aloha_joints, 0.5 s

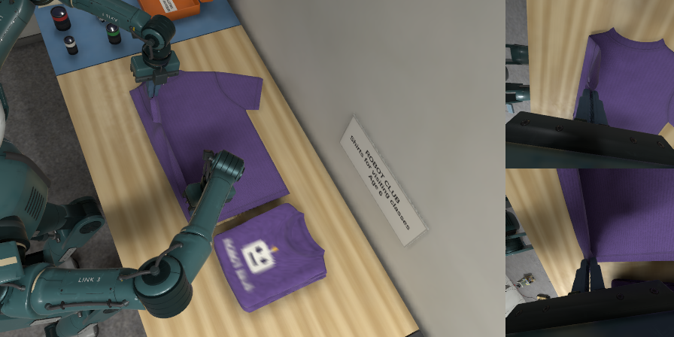R joints 111 29 -118 84 -55 90 -44, 452 -164 58, -35 0 -94, 94 0 -35, 4. L joints 120 34 -117 89 -58 89 -43, 468 180 120, -17 0 -99, 99 0 -17, 3. Torso joints 257. Base. Camera 304 -566 1134, 27 38 -88, 90 -42 10
[2.089, 0.588, -2.038, 1.545, -1.016, 1.552, -0.758, 0.03, 1.934, 0.511, -2.064, 1.464, -0.952, 1.563, -0.776, 0.04, 0.257, 0.000, 0.000, 0.000]

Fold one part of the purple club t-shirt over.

[1.926, 0.419, -2.029, 1.144, -1.021, 1.620, -0.958, 0.01, 1.840, 0.405, -2.055, 1.199, -0.900, 1.692, -0.901, 0.05, 0.257, 0.000, 0.000, 0.000]
